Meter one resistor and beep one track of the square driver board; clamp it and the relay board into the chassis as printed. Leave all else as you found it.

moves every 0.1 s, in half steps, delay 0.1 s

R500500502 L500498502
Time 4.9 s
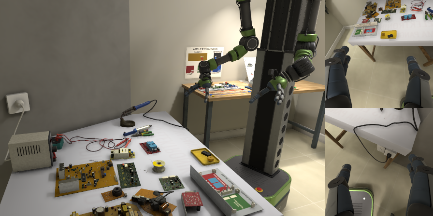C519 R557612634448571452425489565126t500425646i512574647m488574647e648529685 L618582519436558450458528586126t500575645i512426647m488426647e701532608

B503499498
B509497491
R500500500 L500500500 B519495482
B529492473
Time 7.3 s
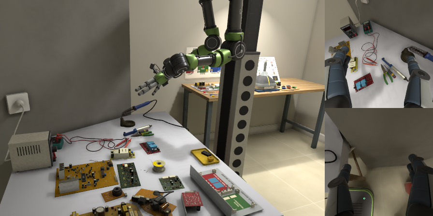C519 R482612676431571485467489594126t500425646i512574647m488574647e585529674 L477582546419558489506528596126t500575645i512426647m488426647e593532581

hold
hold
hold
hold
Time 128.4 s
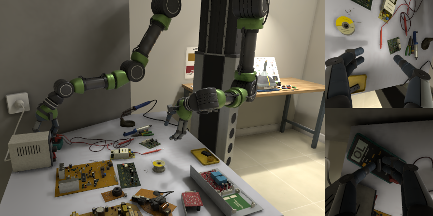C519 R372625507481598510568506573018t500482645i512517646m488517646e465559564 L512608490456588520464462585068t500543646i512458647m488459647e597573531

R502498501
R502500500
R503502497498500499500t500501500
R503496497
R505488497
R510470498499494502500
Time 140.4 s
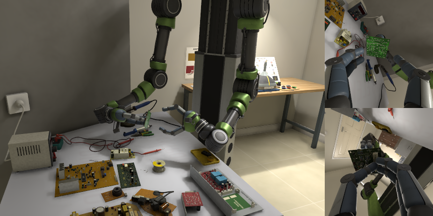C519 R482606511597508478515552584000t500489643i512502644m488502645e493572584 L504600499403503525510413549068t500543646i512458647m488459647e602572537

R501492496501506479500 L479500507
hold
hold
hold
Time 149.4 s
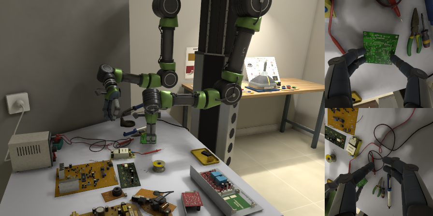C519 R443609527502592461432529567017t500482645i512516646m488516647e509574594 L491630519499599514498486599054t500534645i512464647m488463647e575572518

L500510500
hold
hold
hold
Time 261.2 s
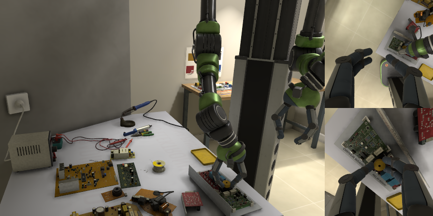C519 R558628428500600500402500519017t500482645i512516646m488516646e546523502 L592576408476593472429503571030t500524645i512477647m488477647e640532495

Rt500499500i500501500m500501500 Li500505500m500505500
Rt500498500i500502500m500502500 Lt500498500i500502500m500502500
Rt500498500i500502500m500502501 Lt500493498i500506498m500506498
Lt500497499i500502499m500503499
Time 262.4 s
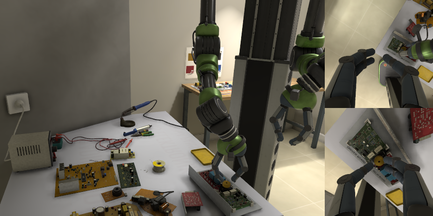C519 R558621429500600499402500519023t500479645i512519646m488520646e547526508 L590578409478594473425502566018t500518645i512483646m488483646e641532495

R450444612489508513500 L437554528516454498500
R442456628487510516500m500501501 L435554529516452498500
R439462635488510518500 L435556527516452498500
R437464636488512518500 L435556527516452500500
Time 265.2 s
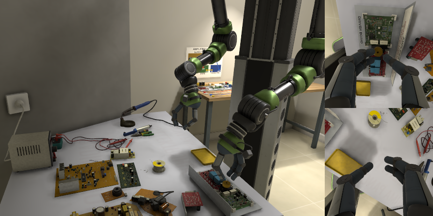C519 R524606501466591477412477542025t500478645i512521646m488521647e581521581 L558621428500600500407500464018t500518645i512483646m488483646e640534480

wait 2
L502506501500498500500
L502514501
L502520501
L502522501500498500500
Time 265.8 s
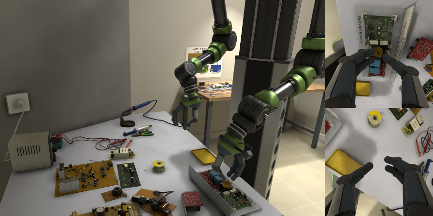C519 R524606501466591477412477542025t500478645i512521646m488521647e581521581 L558621428500600500407500463018t500518645i512483646m488483646e640534480

L502518500
L502514501
L500508500
hold
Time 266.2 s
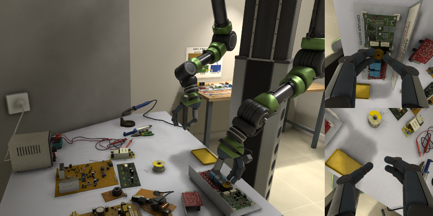C519 R524606501466591477412477542025t500478645i512521646m488521647e581521581 L558625428500600500407500463018t500518645i512483646m488483646e639534479

hold
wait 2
Lt500496500i500505500m500505500
L502500500498504500500
L502500501500528500500t500496500
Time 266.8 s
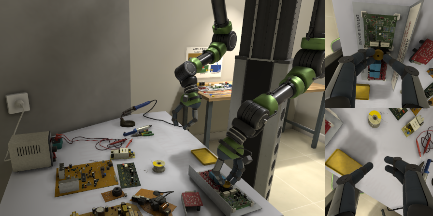C519 R524606501466591477412477542025t500478645i512521646m488521647e581521581 L558625428500600500407500463017t500517645i512484646m488484647e639534479

L502500501500556500500t500498499i500501499m500502499
L500500502500582500500t500497498i500502498m500503498
L500500502500606500500t500494498i500504499m500505499
L500500502500628500500t500493498i500504499m500505498
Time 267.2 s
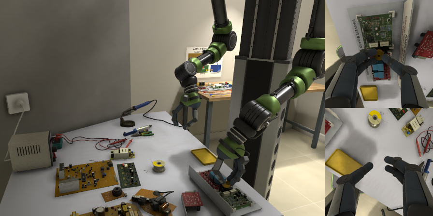C519 R524606501466591477412477542025t500478645i512521646m488521647e581521581 L558625428501600500401501484010t500514645i512488646m488487646e638534478

L499500502500646502500i500504499m500506498
L499502502500654502500t500493498i500505499
L500502502502658501500t500492497i500505498m500507497
L500502502502658500500t500492497i500506498
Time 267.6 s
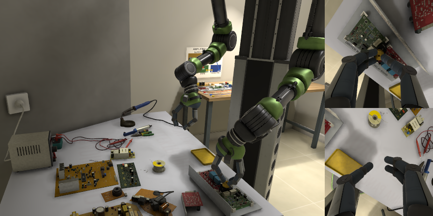C519 R524606501466591477412477542025t500478645i512521646m488521647e581521581 L558625428500600499415501552008t500513644i512489646m488488646e631534473

L502502501502658500500t500491496i500507497m500508497
L502502501501658498500t500490496m500509497
L504502501501658498500
L504502501501654496500t500488495i500509496m500510496
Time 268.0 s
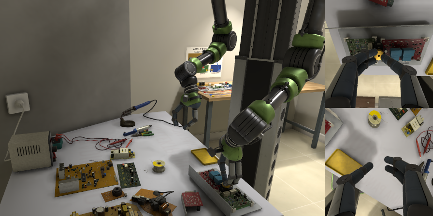C519 R524606501466591477412477542025t500478645i512521646m488521647e581521581 L558625428499600499482501598008t500513644i512489646m488487646e620531463

L504500501501620498500
Lt500487494i500510496m500512495
L504500501500534498500
L504500501500512498500t500485493i500511495
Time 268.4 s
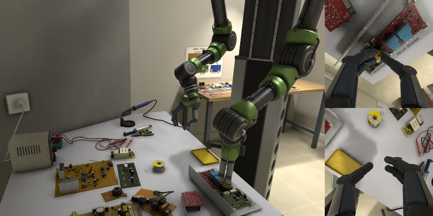C519 R524606501466591477412477542025t500478645i512521646m488521647e581521581 L558625428499600500548500587007t500513644i512489646m488488646e611529458

hold
hold
L506502500m500513495
L506502500500492498500t500489495i500508497m500510496
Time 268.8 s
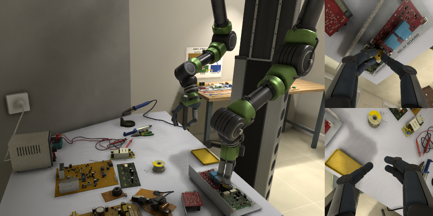C519 R524606501466591477412477542025t500478645i512521646m488521647e581521581 L558625428499600500553500585007t500513644i512489646m488488646e610528458

L506502500500454498500t500497499i500501499m500502499
L504502501500408498500t500504501i500495501m500496500
L504504501500370500500t500506501i500494501m500495500
L504502501500350500500t500508502i500493501m500494501
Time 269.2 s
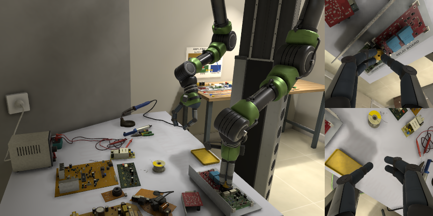C519 R524606501466591477412477542025t500478645i512521646m488521647e581521581 L558625428500600499530500595009t500513644i512487646m488486646e612529459

L502502501500344500500t500508502i500496500m500497500
L500502502500342500500t500508502i500499500m500499500
L499502502500340502500t500508502
L499502502500340502500t500509503
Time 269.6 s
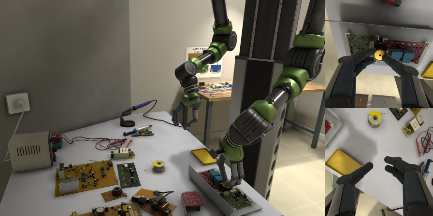C519 R524606501466591477412477542025t500478645i512521646m488521647e581521581 L558625428501600499451501587017t500516644i512482647m488482646e622532465

L499502502500340502500
L500498500499344502500t500502501
L500498500499358504500t500497499
L500496500497374505500t500495499
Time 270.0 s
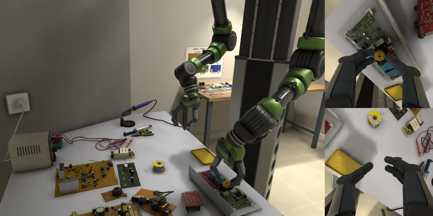C519 R524606501466591477412477542025t500478645i512521646m488521647e581521581 L558626428503600500403503522024t500524647i512483647m488482646e633534474

L498496500497392505500
L496496501497424505500t500496499
L496498501499456504500t500496499
L498498500499480502500
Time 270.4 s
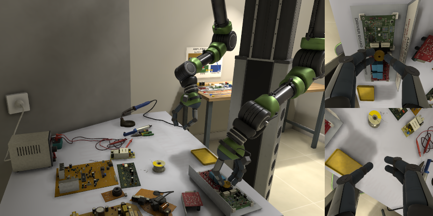C519 R524606501466591477412477542025t500478645i512521646m488521647e581521581 L558625428501600500405501468021t500520646i512483647m488482646e638534479

Lt500497499
Lt500499500
Lt500501500
L500500502
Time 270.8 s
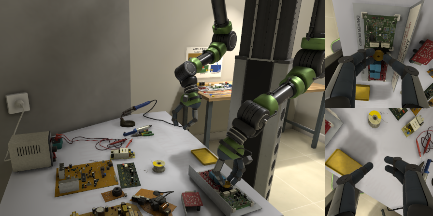C519 R524606501466591477412477542025t500478645i512521646m488521647e581521581 L558625428500600499407500463019t500518645i512483647m488482646e639534479

hold
Lt500497500i500503500m500503500
Lt500495500i500505500m500505500
L500500500500504500500t500498500i500505500
L502500501502526500500t500498499i500501499m500501499
L502500501502556500500t500495498i500502499m500503499
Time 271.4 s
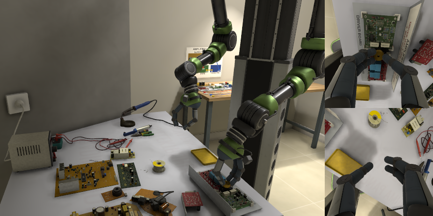C519 R524606501466591477412477542025t500478645i512521646m488521647e581521581 L558625428500600499407500463014t500517646i512486647m488485647e639534479

L502500501502582500500
L500500502500608500500t500493498i500503499m500504499
L500502502500630502500t500494498i500503499
L501502504500646502500t500495498i500503499m500503499
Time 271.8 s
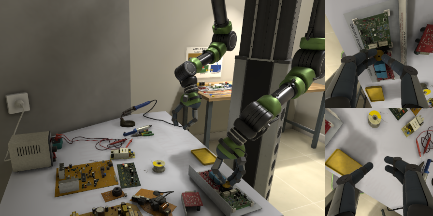C519 R524606501466591477412477542025t500478645i512521646m488521647e581521581 L558625428501600500400501497009t500514644i512488646m488487646e637534478

L501502504502654501500t500494498i500503499m500504498
L501502504502656501500
L503502503502658500500t500493498i500504499m500505498
L503502503502658500500t500492497i500505498m500506498
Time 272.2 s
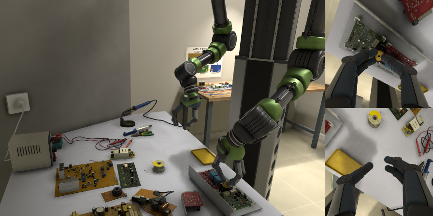C519 R524606501466591477412477542025t500478645i512521646m488521647e581521581 L558625428500600499427501569008t500513644i512489645m488487646e628533470

L505502503501658498500t500491497i500506498m500507498
L507502502501658498500t500491496
L507502502501656496500t500490496i500507497m500508497
L506502500501656496500t500489496i500508497m500509497
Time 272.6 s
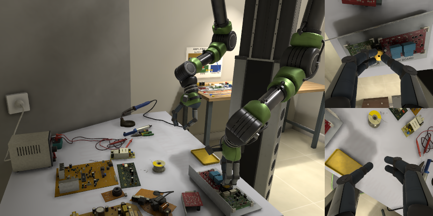C519 R524606501466591477412477542025t500478645i512521646m488521647e581521581 L558625428499600499502501600008t500513644i512489646m488487646e617531461

L508502500501654496500t500488495m500509496
L508502500501620496500
L508502500501574496500t500487494i500510496m500511496
L508502498499534496500
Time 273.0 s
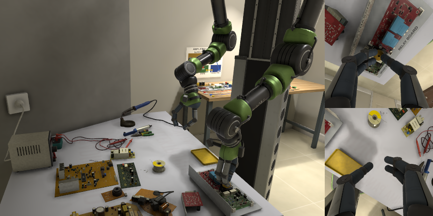C519 R524606501466591477412477542025t500478645i512521646m488521647e581521581 L558625428499600500573501568008t500512644i512489646m488487646e609528459

R502498500
hold
hold
L510502498m500511495
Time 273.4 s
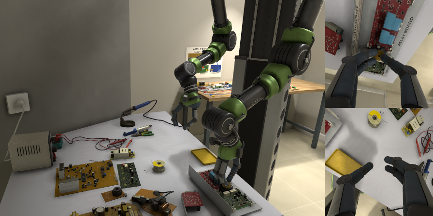C519 R523606501466591477412477542025t500478645i512521646m488521647e581521581 L558625428500600501583500556008t500512644i512489646m488487646e607528459

L512502497497492497500t500490496i500507497m500509497
L512502497498454499500t500498499i500501499m500502499
L510502498498408499500t500505501i500495501m500497500
L508502498498370499500t500507502i500494501m500495501
L506502500498352499500t500508502i500494501
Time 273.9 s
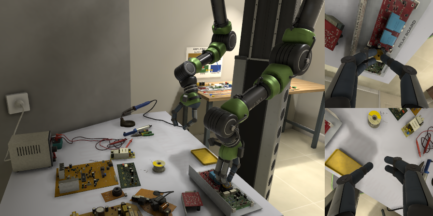C519 R523606501466591477412477542025t500478645i512521646m488521647e581521581 L558625428500600500572501570008t500512644i512487646m488487646e609528459

L504502501500344500500t500508503i500497501
L503502503500342500500t500508502i500499500m500499500
L500502502500340502500
L500500502500342502500
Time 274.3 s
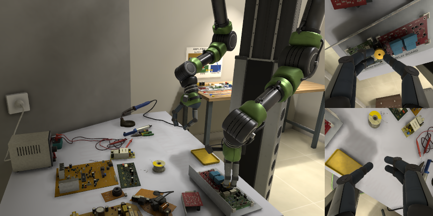C519 R524606501466591477412477542025t500478645i512521646m488521647e581521581 L559626428501600499501501600021t500520646i512482647m488482647e617531461

L500498502500342502500
L500498502499344502500t500497500
L500498500499344502500t500496499
L500498500499346502500t500496499
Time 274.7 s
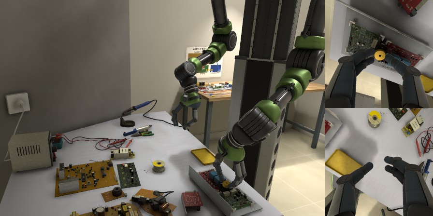C519 R524606501466591477412477542025t500478645i512521646m488521647e581521581 L559626428502600499426502567023t500523646i512482646m488482647e628533470

L502498500497360503500t500496499
L502500500497378503500t500495499
L500500500497394503500
L500500498497424505500t500495499
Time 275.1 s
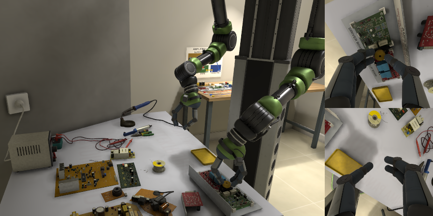C519 R524606501466591477412477542025t500478645i512521646m488521647e581521581 L559626428502600500400502496021t500521646i512482646m488482647e637534478

hold
Lt500496499
L502500500498494500500
hold
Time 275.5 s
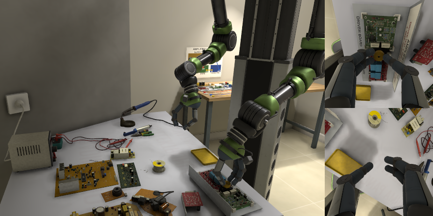C519 R524606501466591477412477542025t500478645i512521646m488521647e581521581 L558625428500600500407500464018t500517645i512482646m488482647e639534479

L502500501t500499500
hold
hold
L499500502502500500500i500502500m500503500
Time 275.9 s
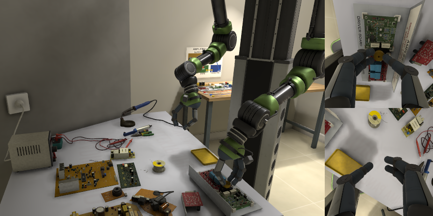C519 R524606501466591477412477542025t500478645i512521646m488521647e581521581 L559625428500600499407500463018t500517645i512482646m488482647e639534479

L499500502502504500500t500501500i500505500m500505500
L499500502502530500500m500505500
L500500502502558500500t500499500i500502500m500501500
L498500500502582500500t500494498i500502499m500503498
L496498501500582502500t500493498
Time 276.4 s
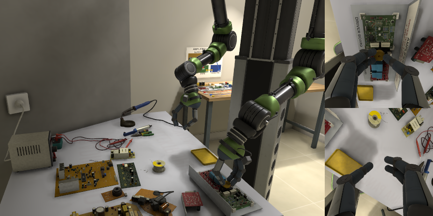C519 R524606501466591477412477542025t500478645i512521646m488521647e581521581 L559625428501600500404501473015t500518645i512486646m488486647e638534479

L497498503500574502500i500502499m500503499
L502500501500476500500t500495499i500502499m500503499
Lt500496499i500502499m500504499
Lt500496499i500503499m500504499
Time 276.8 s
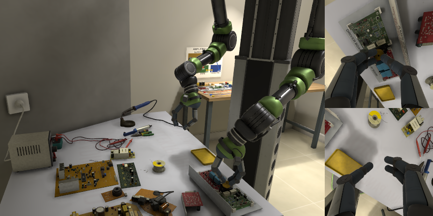C519 R524606501466591477412477542025t500478645i512521646m488521647e581521581 L558625428501600500400501509008t500512644i512488646m488488646e636534477

Lt500495498i500503499m500504499
Lt500494498i500504499m500505498
L501502498498496500500t500493497m500506498
Lt500492497i500505498
